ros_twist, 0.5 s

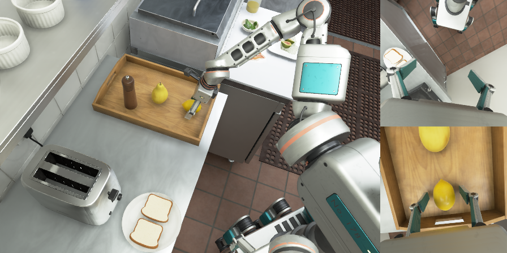R 238 -674 934, 19 -17 -97, -66 -75 0, 91. L 418 -27 1166, 0 0 -100, 0 100 0, 144. Camera 643 -72 1945, -30 -43 -85, -90 43 10

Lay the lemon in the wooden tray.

right_twist: {linear: {x: -0.018, y: 0.017, z: 0.150}, angular: {x: 0.00, y: 0.00, z: 0.00}}
right_gripper: {position: 0.131}
left_twist: {linear: {x: 0.000, y: 0.000, z: 0.000}, angular: {x: 0.00, y: 0.00, z: 0.00}}
left_gripper: {position: 0.144}
